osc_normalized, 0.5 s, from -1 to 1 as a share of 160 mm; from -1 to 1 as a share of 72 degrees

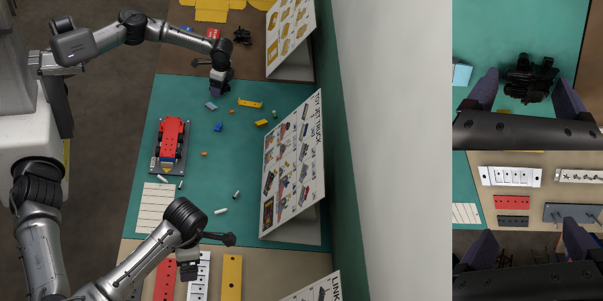R 391 -429 1075, 0 0 -100, 0 -100 0, 94. L 616 401 824, 0 0 -100, 52 85 0, 78. Base. Camera 333 -1005 2194, 14 62 -78, 99 -16 5

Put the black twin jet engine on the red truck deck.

[0.000, 0.000, 0.000, 0.000, 0.000, 0.000, -1.00, 0.000, -0.002, -0.003, 0.000, 0.000, 0.000, -0.07, 0.000, 0.000, 0.000]
